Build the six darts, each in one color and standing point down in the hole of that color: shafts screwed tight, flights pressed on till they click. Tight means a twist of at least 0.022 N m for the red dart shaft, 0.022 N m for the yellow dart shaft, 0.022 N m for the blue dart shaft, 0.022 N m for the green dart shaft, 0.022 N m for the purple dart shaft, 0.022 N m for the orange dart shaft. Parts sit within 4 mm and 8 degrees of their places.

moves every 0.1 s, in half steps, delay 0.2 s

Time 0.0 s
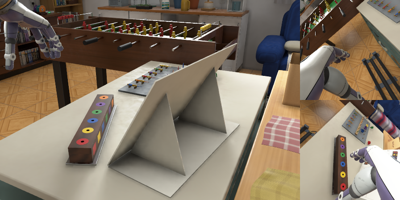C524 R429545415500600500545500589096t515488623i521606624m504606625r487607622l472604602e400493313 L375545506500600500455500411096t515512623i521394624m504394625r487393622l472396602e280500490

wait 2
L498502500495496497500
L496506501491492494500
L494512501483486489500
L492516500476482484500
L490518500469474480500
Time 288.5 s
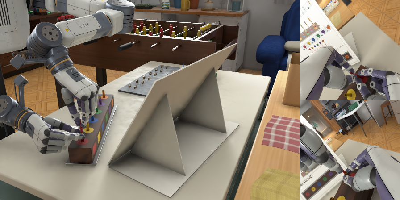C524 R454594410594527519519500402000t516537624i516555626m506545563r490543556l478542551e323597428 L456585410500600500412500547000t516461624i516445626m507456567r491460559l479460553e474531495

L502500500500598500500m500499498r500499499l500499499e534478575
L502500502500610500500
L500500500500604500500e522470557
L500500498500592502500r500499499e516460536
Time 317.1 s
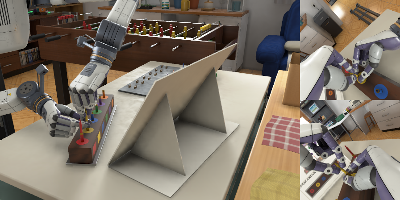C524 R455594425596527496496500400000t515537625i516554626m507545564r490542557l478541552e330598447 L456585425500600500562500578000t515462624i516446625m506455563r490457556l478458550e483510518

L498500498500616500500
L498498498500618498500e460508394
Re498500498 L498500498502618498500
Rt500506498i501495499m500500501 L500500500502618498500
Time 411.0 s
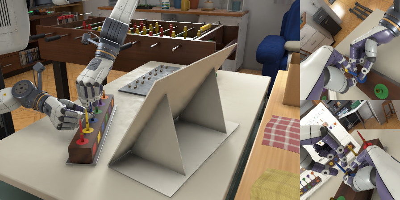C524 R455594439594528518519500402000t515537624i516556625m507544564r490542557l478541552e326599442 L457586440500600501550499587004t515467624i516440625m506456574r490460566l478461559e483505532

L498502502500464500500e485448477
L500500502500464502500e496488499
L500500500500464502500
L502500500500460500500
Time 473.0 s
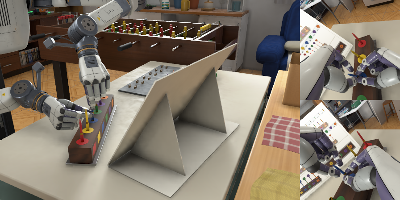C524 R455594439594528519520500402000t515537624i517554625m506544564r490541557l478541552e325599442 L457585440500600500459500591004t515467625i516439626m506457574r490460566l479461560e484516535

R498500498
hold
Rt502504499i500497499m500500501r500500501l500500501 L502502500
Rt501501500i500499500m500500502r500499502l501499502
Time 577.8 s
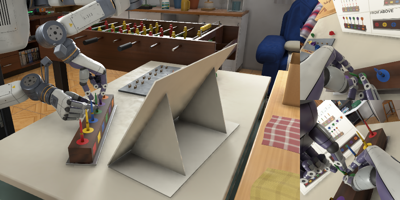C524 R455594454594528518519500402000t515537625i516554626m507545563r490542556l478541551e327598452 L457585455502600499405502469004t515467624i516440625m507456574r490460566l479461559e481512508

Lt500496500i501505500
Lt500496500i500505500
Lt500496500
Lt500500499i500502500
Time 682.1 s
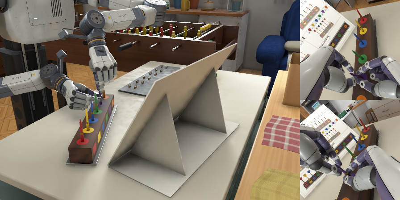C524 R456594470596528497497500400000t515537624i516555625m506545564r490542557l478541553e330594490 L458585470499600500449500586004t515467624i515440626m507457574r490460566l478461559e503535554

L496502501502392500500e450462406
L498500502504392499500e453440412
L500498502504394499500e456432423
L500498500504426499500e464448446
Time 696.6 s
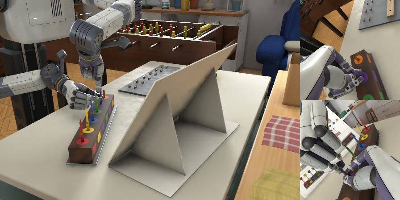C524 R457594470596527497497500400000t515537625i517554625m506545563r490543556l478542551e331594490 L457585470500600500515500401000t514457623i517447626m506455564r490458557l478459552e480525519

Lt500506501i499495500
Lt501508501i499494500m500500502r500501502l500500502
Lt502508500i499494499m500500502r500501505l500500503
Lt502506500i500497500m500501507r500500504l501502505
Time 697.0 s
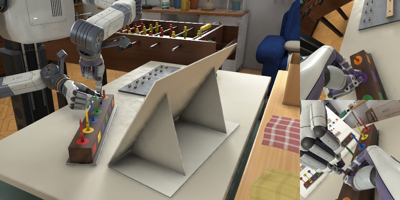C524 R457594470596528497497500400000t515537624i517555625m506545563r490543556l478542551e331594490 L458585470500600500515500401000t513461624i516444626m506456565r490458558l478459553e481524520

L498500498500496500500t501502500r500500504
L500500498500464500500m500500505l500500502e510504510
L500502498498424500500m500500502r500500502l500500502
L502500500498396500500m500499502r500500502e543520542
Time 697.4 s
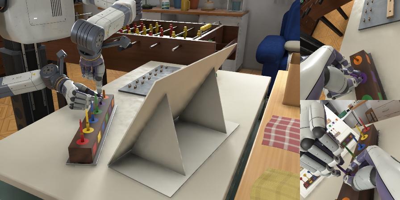C524 R457594470596528497497501400000t515538624i517555625m506545563r490543556l478542551e331594490 L458585470500600500517500401005t515468624i516439626m506457571r490458563l479461557e481524520

L502500502500390502500r500501501
L502500502500388502500r500501501e560516571
L500502500498388502500
L500500500498390500500r500501501
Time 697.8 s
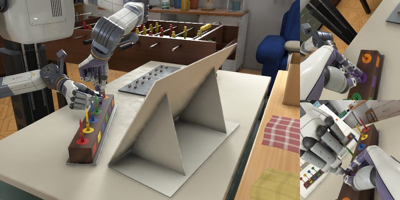C524 R457594470596528497497501400000t515538624i517555625m506545563r490543556l478542551e331594489 L458585470501600500571499430005t515467624i516439626m506456574r490459565l478461559e488528527

L502500500498390502500e554510591
L502498500498392502500
L500500502498390502500e543490589
L498500502498398500500
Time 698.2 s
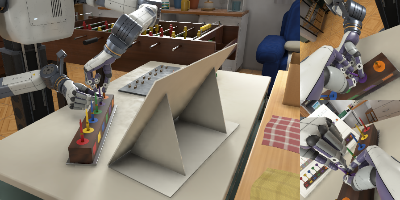C524 R457594470596528497497501400000t515538624i517555625m506545563r490543556l478542551e331594489 L458585470501600500600499501005t515467624i516439626m506456574r490460566l479461559e499531544

L500500500498408500500
L500500500498418500500
L498500502498420502500e510488531
L498500502498422502500e501530524
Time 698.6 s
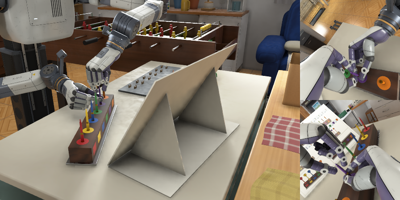C524 R457594470596528497497500400000t515538624i517555625m506545563r490543556l478542551e331594489 L458585470501600500574499567005t515467624i516439626m506456574r490460566l479461559e506527559

L498500500500418500500e488584519
L500500500500404500500e472610504
L502500500500392500500
L502500500500388498500
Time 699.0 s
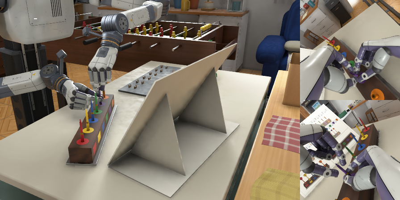C524 R457594470596528497497500400000t515538624i517555625m506545563r490543556l478542551e331594489 L458585470500600500527500596005t515467624i516439626m506456574r490460566l479461559e507533564

L500498498500406498500
L498500498500444498500
hold
hold
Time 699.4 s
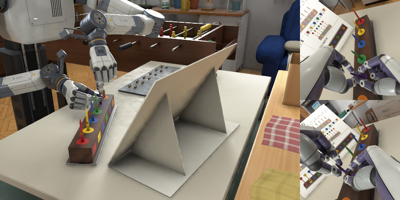C524 R457594470596527497497501400000t515538624i517555625m506545563r490543556l478542551e331594490 L458585470499600499456500590005t515467624i516439626m506456574r490460566l479461559e500547558

hold
Rt502512496
L500500500t500497500i500504500
Lt500496500i500506500
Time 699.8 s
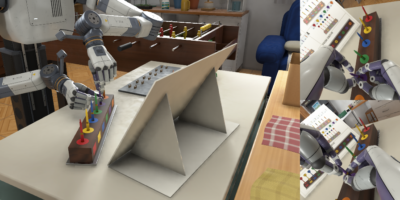C524 R457594470596528497497501400000t515538624i517555625m506545563r490543556l478542551e331594490 L458585470500600499448501586005t515467624i516439626m506456574r490460566l479461559e499548556

hold
Lt500496500i501506499
Lt500496500i501505499
Lt500498500i500503500
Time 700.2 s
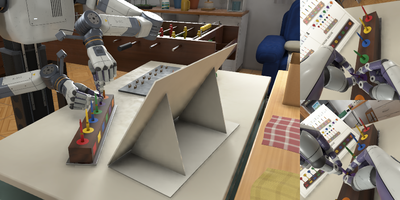C524 R457594470596528497497501400000t516538624i517555625m506545563r490543556l478542551e331594490 L458585470500600500448500586000t515464624i516444626m506456574r490460566l479461559e499548555

Lt500497499i500504499r500500499
Lt501493497i502509496m500500497r500500497l500500498
Lt501489496i502512495l501500497
Lm500500497r500500497
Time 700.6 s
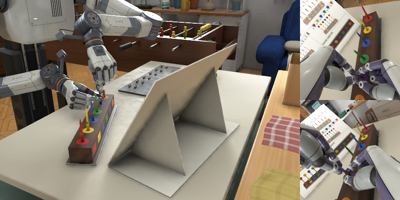C524 R457594470596528497497500400000t516538624i517555625m506545563r490543556l478542551e331594490 L458585470500600500448500586000t515463625i516446626m506456574r490460566l479461559e499548555

Lt501489496m500500497r500500497l501499498
Lm500500497r500500497l500500498
L500500500500502500500m500500497r500500497l500500498
L500500500500536500500t501490497i502511496m500500497r500500497l500500498
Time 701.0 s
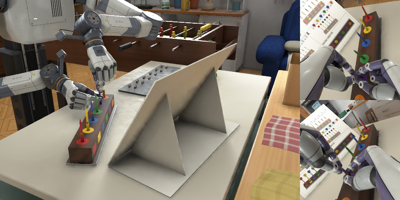C524 R457594470596527497497500400000t516538624i517555625m506545563r490543556l478542551e331594490 L458585470500600500448500586000t515462624i516447625m506456570r491460562l479460556e499548555

L500500500500578500500
L502500500500600500500m500500497r500499497l500499498e536456554
L500500500500604502500e532442536
L500500498500600502500m500500497l500499498e530418514
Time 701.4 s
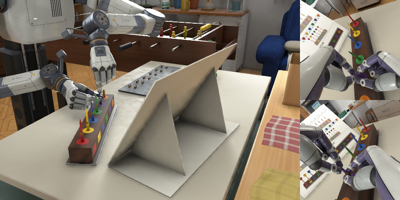C524 R456594470596528497497501400000t516538624i517555625m506545563r490543556l478542551e331594490 L458585470501600500481500598000t515462624i516447625m506456567r491460559l479460554e501545560

L500500498498590502500r499499499e521410494
L500500498498582502500
L498498498498580502500t503493497i502510496m500499499r499498499l500499499
L498500500500582502500t502494498e488502464
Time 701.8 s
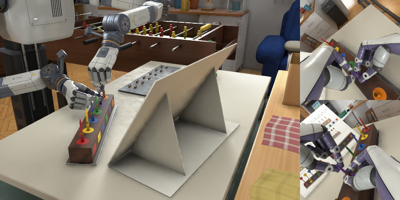C524 R457594470596527497497501400000t515537624i517554625m506545563r490543556l478542551e331594490 L458585470501600500546500589000t514458623i517449625m506456564r490459557l478459552e507530564

L498500500500588500500
L496500501500598500500
L496500503502608500500e463512420
L498500502502610500500r500499500
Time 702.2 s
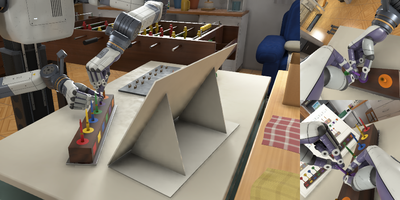C524 R457594470596527497497501400000t515537624i517554625m506545563r490543556l478542551e331594490 L458585469500600499588500547000t514458623i517448625m506455563r490458556l478458551e505529557

L498500502502610500500e448492409
L499502504502612500500
L501500504502612498500e439480415
L501500504500610498500t502497499i500507497
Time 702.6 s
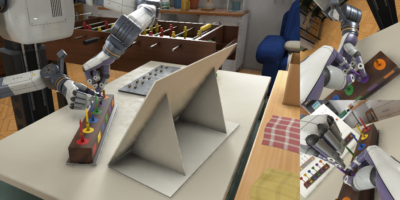C524 R457594470596527497497501400000t516537624i517554625m506545563r490543556l478542551e331594490 L457585469499600499596501471000t514458623i517448625m506455563r490457556l478458551e497530539

L500500502500610498500t502500500i500504499l500501501
L500500502500608498500t502499500i500505499m500501502r500501501l501501502e453476449
L502500502502592498500t502497499i501506498r500501502
L502500502502554498500t502496499i501508497r500501501l501500501
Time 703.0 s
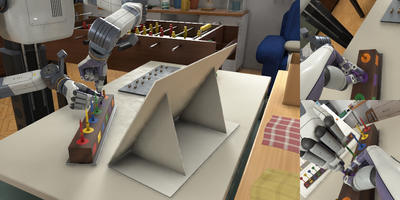C524 R457594470596527497497500400000t516537625i517554625m506545563r490543556l478542551e331595490 L457585470499600499547500412000t514459623i516448625m506455563r490457556l478458551e485527524

Lt502494498i502510496m500500499l500500499
Lt502493498i502511496r500499499
Lt502492497i502512495r500499498
Lt502493498i502511496r500499499
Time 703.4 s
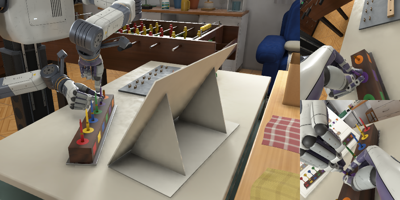C524 R457594470596527497497500400000t516537624i517554625m506545563r490543556l478542551e331595490 L457585470499600500515500401000t514459623i517448625m506456564r490458557l478459552e480524519

Lt502498499i501504498m500500502r500501502l500500501
Lt501506501i499495500m500501507r500502507l501502506
Lt501509501i499490500m500501510r500502508l501502508
Li499491500
Li499493500m500500505r500501503
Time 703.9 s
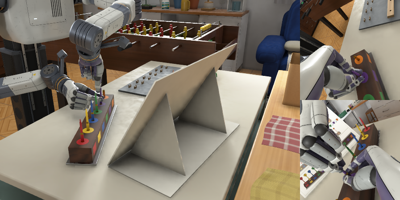C524 R457594470596527497497500400000t516537624i517555625m506545563r490543556l478542551e331595490 L457585470500600500515500401000t514461623i516446625m506456568r490459561l478460555e480524519

Li499497500r500500502
Li500500501
L498500498500484500500r500500501
L500500498500444500500i500501500
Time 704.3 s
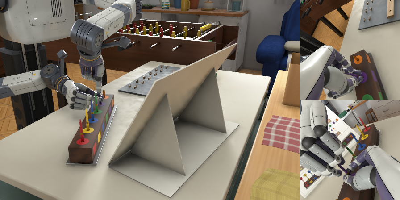C524 R457594470596527497497500400000t516538624i517554625m506545563r490543556l478542551e331594490 L457585470500600500516500401005t515467624i515438625m507457575r490460565l479461559e480524519

L500500498498408500500e536516535
L500500500498392500500
L500500500500390500500e556518564
L500500500500390502500
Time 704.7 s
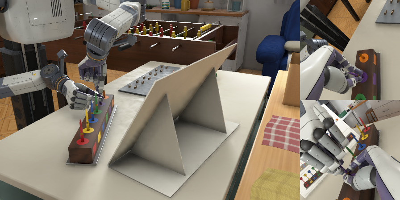C524 R457594470596527497497501400000t516538624i517554625m506545563r490543556l478542551e331594490 L457585469500600499557499418005t515467624i515439625m507457575r490460566l479461559e484526523

Rt500511497 L500500500498390502500e560516584
L500500500498390502500
L500498500498390500500e554498595
L500498500498390500500
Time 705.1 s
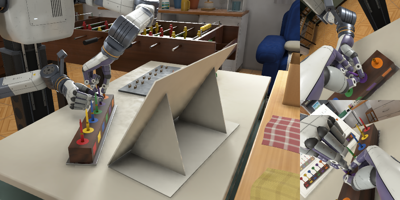C524 R457594470596528497497501400000t516539624i517554625m506545563r490543556l478542551e331594489 L458585469501600500598499482005t515467624i515439625m507457575r490460566l479461559e495530537

L500498500498396502500
L498498500498404502500
L498498502498414500500e522466547
L498498502498420500500
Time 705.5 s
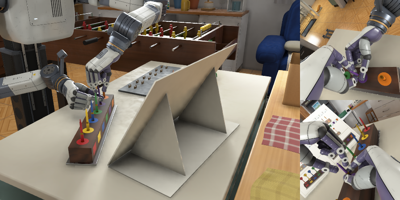C524 R457594470596527497497500400000t516539624i517554625m506545563r490543556l478542551e331595489 L458585469501600501588499547005t515467624i515439625m507457575r490460566l479461559e504529555

L498500502498422500500e506510527
L496500501498420500500e495564524
L498500500500410500500e478608513
L500500500500398500500e470600492
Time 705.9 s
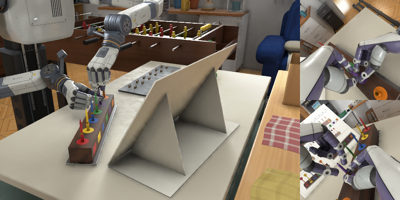C524 R457594470596527497497501400000t516539625i517554625m506545563r490543556l478542551e331595489 L458585470500600500541500591005t515467624i515439625m507457575r490460566l479461559e508525562

L500500500500390500500
L500498498500392498500
L500498498500422498500
L498500500500466498500
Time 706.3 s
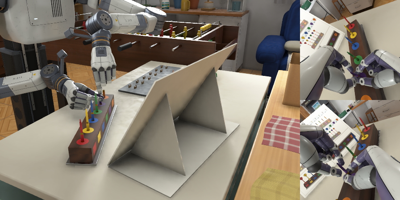C524 R457594470596527497497500400000t516539625i517554625m506545563r490543556l478542551e331595490 L458585470499600500471500596005t515467624i515439625m507457575r490460566l479461559e503543561

hold
hold
Rt500509497i501491497
Rt500504499i500496499
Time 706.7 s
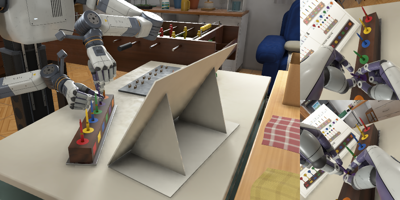C524 R457594470596527497497500400000t516539625i517554625m506545563r490543556l478542551e331595490 L458585470500600499448501586005t515467624i515439625m507457575r490460566l479461559e499548555

Rt500499500i500501500 L500500500
Rt500497500i500503500
Rt500496500i500504500
Rt500492499i499508499m500498503r500498503l501499503
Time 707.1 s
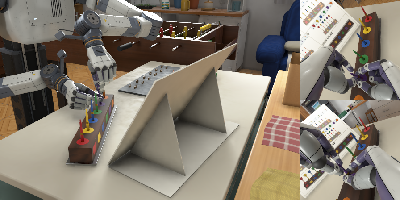C524 R457594470596527497497500400000t516537625i516556626m506545563r490543556l478542551e331595490 L458585470500600499449501586005t515467624i515439625m507457575r490460566l479461559e499548555

Ri499507500m500497505r500499503l500499503
Rt500496500i499504500m500499507r500498507l501498506
Rm500500504l500499504
Rm500500503r500500504l500500503
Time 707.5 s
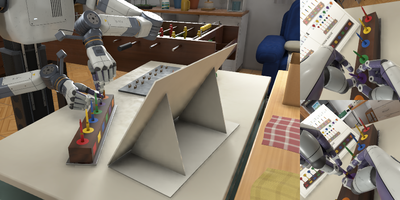C524 R457594470596528497497500400008t516530624i516563625m506542567r490542559l478541553e331594490 L458585470500600499449501586005t515467624i515439625m507457575r490460566l479461559e499547555

Rm500500502r500500502l500500502
Rm500500502r500500502
Rm500500502
Rm500500502l501500501
R498500500m500500502r500499501
R496500501
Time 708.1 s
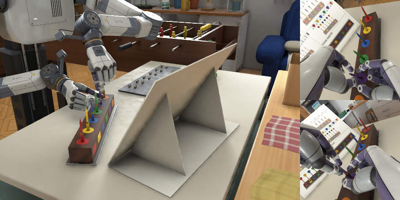C524 R457594470596528497497500400008t516530625i515563625m507542572r490541565l478540558e331594490 L458585470500600499449501586005t515467624i515439625m507457575r490460566l479461559e499547555

Rm500501502l500499501
hold
hold
Rt499506500i500496500
hold
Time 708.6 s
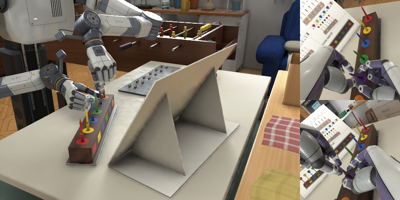C524 R456594470596527497497501400008t516530625i515563625m507543574r490540566l478539559e330594490 L458585470500600499449501586005t515467624i515439625m507457575r490460566l479461559e499548555

Rt500506500i501495500
Rt500506499i500495500
Rt500505500i500495500
Rt500505500i500495500
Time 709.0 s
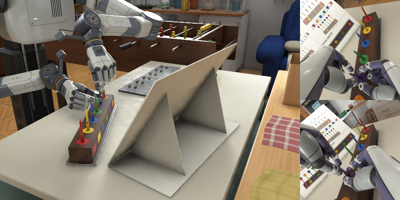C524 R456594470596527497497500400000t515536625i516559625m507543574r490540566l478539560e330594490 L458585470500600499449501586005t515467624i515439625m507457575r490460566l479461559e499548555

Rt500503499i500497499
Rt501507497i502493497m500500498r500501498l501501498
Rt501510496i502490496m500500497r500500497
Rl501501497
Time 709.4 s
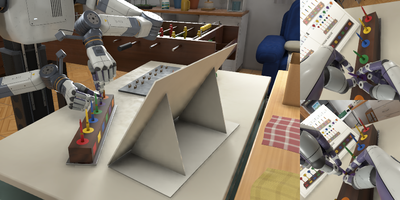C524 R456594470596527497497500400000t515537625i516557626m507543574r490540566l478539560e330594490 L458585470500600499449501586005t515467624i515439625m507457575r490460566l479461559e499547555

Rt501511497i501490497m500500497r500500497
Rm500500497r500500497l500500498
Rm500500497r500500497l500500498
Rm500500497r500500497l500500498
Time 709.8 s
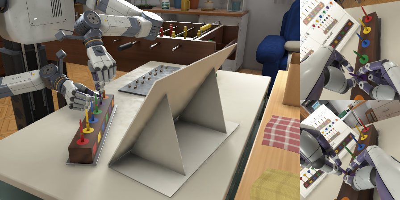C524 R456594470596528497497500400000t515538624i516556626m507544571r490540562l479540556e330594490 L458585470500600499449501586005t515467624i515439625m507457575r490460566l479461559e499548555

hold
Rm500500497r500501497l500501498
hold
Rm500500497r500501498l500501498
L502500500
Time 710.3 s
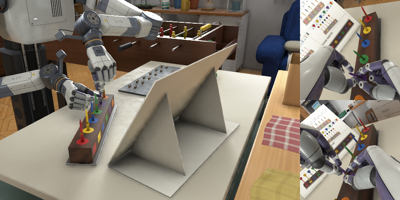C524 R456594470596528497497500400000t515538625i516556626m507544567r490540559l479540554e330594490 L458585470500600499449501586005t515467624i515439625m507457575r490460566l479461559e499547555

Rm500501498r500501499l500501498 L504500499
hold
hold
Rm500501499r499501499
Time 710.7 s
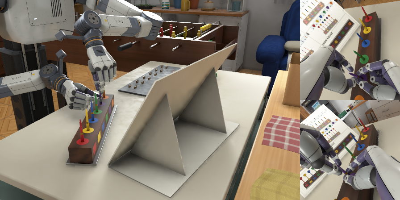C524 R456594470596527497497501400000t515538625i516556626m507544564r490541557l478541552e330594490 L458585470500600499449501586005t515467624i515439625m507457575r490460566l479461559e499547555

hold
Rt501512496i502488496 Lt500496500i500504500
hold
Li501504500
Ri502488495r500501500 Lt500497500i501505500
Lt500497500i501505500
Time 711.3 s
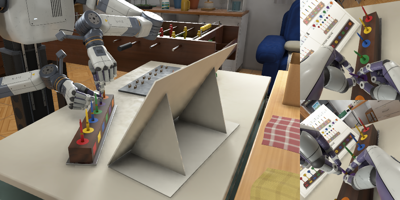C524 R456594470596527497497500400000t515538625i516556626m507546563r490542556l478542551e330594490 L458585470500600499449501586001t515465624i516442626m507457575r490460566l479461559e499547555

Li500505500
Lt500499500i500503499
Lt501494498i501507497m500500498r500500498l500500499
Lt501490496i502511495m500500497r500500497l500500497
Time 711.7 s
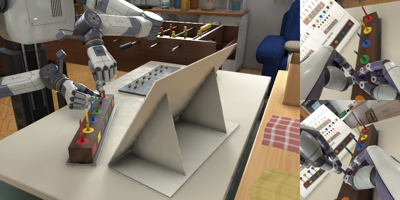C524 R456594470596528497497501400000t515538625i516556625m507546563r490543556l478542551e330594490 L458585470500600499449501586000t515463624i516445626m507457575r490460566l479461559e499547555

Lt502487496i502509496m500500497l501500497
R500500498 Lt501487495i501507496m500500497r500500497
Lt501488496m500500497r500500497l501499498
Lt501487496m500500497l500500498
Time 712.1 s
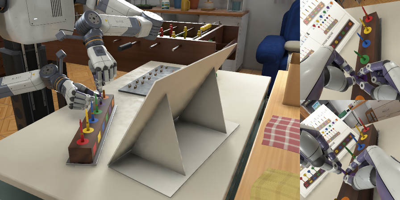C524 R456594470596528497497501400000t515538625i516555625m507546563r490543556l478542551e330594490 L458585470500600499449501586000t515464624i517449625m507457572r490460564l479461557e499547555

Lt502490497i502510496m500500497r500500497l500500498
L500500500500516500500m500500497r500500497l500500498
L500500500500556500500
L502500500502590500500m500500497r500499497l500499498
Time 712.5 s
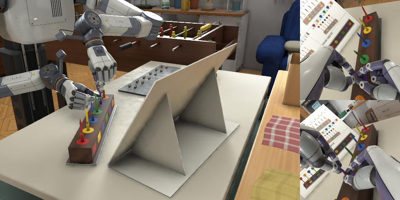C524 R456594470596527497497501400000t515538625i516556625m507546563r490543556l478542551e330594490 L458585470500600499449501586000t515462624i516446625m507456569r490460561l479460555e499547555

L504500499500604500500e532452546
L502500498500604502500e532428526
L500500498498594502500t500490497m500499498r499499499l500499499e527408505
Rt502513495i502490496 L499498496498584502500e516420487
